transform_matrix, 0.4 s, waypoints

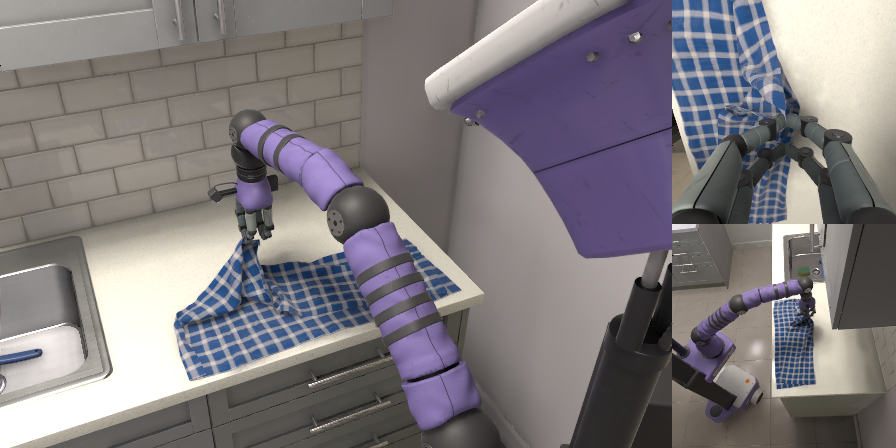R 475 -483 1047, 3 -4 -100, 55 -83 5, 0, tips 18 -3 148, 18 9 148, -18 6 147, -18 -4 148. Camera 168 629 1860, 10 -82 -57, -99 -12 0
matrix: 0.835 0.550 0.030 0.475 0.551 -0.834 -0.036 -0.483 0.005 0.046 -0.999 1.047; gripper: 0.000; thumb: 0.018 -0.003 0.148; index: 0.018 0.009 0.148; middle: -0.018 0.006 0.147; ring: -0.018 -0.004 0.148

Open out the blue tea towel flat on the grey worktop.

matrix: 0.730 0.665 0.161 0.511 0.684 -0.708 -0.178 -0.478 -0.004 0.240 -0.971 1.098; thumb: 0.018 0.014 0.139; index: 0.018 -0.017 0.135; middle: -0.018 -0.016 0.135; ring: -0.018 0.018 0.135
